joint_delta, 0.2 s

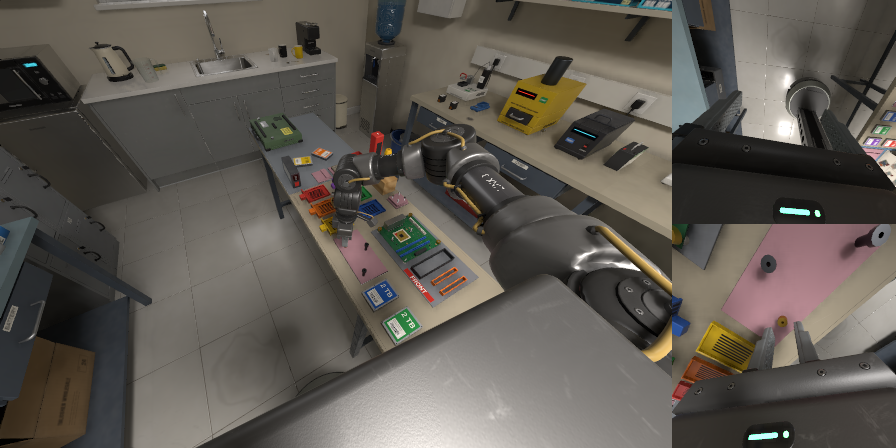R joints 81 28 -109 83 -66 -5 86, 545 -245 53, 0 0 -100, -86 51 0, 28. L joints -30 139 34 103 -73 38 136, 477 416 438, 0 0 -100, 0 -100 0, 110. Torso joints 873. Base. Camera 121 -30 704, 59 -25 -77, -39 -92 0

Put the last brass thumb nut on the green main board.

R502499489499510504430500 B500500500
